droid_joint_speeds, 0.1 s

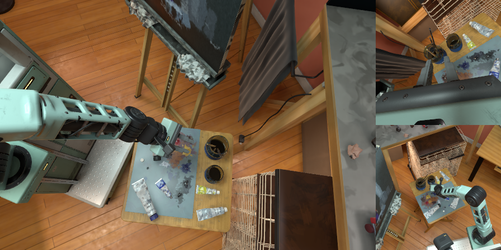R joints -24 28 13 120 61 -23 155, 729 154 947, 70 16 -70, -6 -96 -27, 26. Torso joints 625. Camera 758 10 1617, -8 30 -95, 93 36 4

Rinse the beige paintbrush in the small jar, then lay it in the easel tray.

[-0.29, 0.34, -0.14, -0.44, 0.64, -0.16, -0.22, 0.76, -0.001]
